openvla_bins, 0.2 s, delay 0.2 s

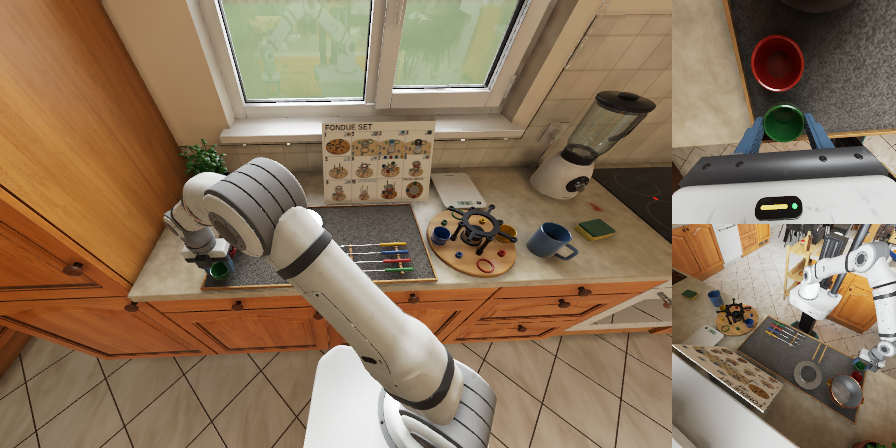R -352 136 739, 0 66 75, 100 -3 3, 57. Base. Camera 687, 0 -66 -75

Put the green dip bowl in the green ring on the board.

130 116 115 128 128 128 108 128 128 128
